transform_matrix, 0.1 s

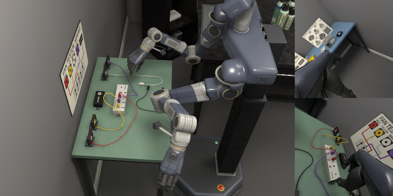R 520 -125 157, 23 3 -97, 62 77 17, 17, tips 15 25 124, 15 70 126, 6 43 74, -10 40 66, -21 39 59. L 326 556 256, 0 -1 -100, -37 -93 1, 96, tips 15 12 123, 21 -106 124, 4 -106 125, -13 -107 122, -28 -104 102. Base. Camera 367 1136 1358, 4 -66 -75, -100 -7 0
right matrix: -0.750 0.620 0.230 0.520 0.643 0.765 0.031 -0.125 -0.157 0.171 -0.973 0.157; gripper: 0.017; thumb: 0.015 0.025 0.124; index: 0.015 0.070 0.126; middle: 0.006 0.043 0.074; ring: -0.010 0.040 0.066; little: -0.021 0.039 0.059
left matrix: 0.930 -0.368 -0.003 0.326 -0.368 -0.930 -0.005 0.556 -0.001 0.006 -1.000 0.256; gripper: 0.096; thumb: 0.015 0.012 0.123; index: 0.021 -0.106 0.124; middle: 0.004 -0.106 0.125; ring: -0.013 -0.107 0.122; little: -0.028 -0.104 0.102
base: 0.000 0.000 0.000

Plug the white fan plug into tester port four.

right matrix: -0.825 0.501 0.262 0.503 0.523 0.852 0.016 -0.139 -0.215 0.151 -0.965 0.150; gripper: 0.016; index: 0.014 0.070 0.125; little: -0.021 0.039 0.060
left matrix: 0.930 -0.368 -0.003 0.326 -0.368 -0.930 -0.006 0.556 -0.001 0.006 -1.000 0.256
